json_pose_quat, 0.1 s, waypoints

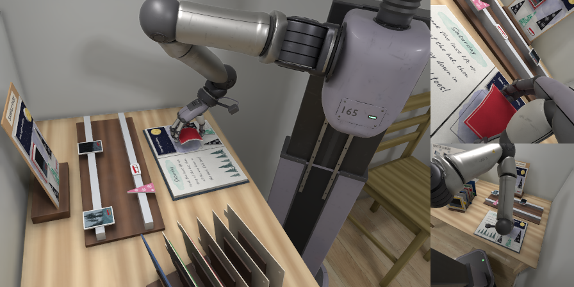R 32 -400 41, 0 0 -100, 68 -73 0, 64, tips 13 1 105, 20 79 106, 5 76 105, -8 34 54. Base. Camera 764 -127 623, -77 -20 -61, -33 94 11
{"arm": {"position": [0.032, -0.400, 0.041], "rotation": [0.002, 0.930, 0.367, -0.001], "gripper": 0.064, "thumb": [0.013, 0.001, 0.105], "index": [0.020, 0.079, 0.106], "middle": [0.005, 0.076, 0.105], "ring": [-0.008, 0.034, 0.054]}, "base": [0.000, 0.000, 0.000]}

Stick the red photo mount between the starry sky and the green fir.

{"arm": {"position": [0.033, -0.401, 0.038], "gripper": 0.061, "thumb": [0.012, 0.002, 0.105], "middle": [0.005, 0.075, 0.105], "ring": [-0.008, 0.034, 0.055]}}
